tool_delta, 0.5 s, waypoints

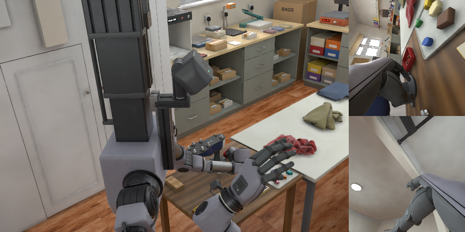R 226 512 716, 95 -9 29, -3 -97 -23, 96, tips 15 -12 123, 26 105 124, 5 106 125, -16 106 122, -40 102 103. L 225 1178 1662, -55 76 33, -43 8 -90, 17, tips 15 -23 125, 22 -68 126, 5 -44 74, -11 -40 66, -27 -38 59. Base. Camera 1232, -3 46 89, 100 7 0

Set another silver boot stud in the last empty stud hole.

R500500500500500500500i500500500r500500500 L492550503494499482498t500499500i500500500m500500500r500500500l500500501 B500500500
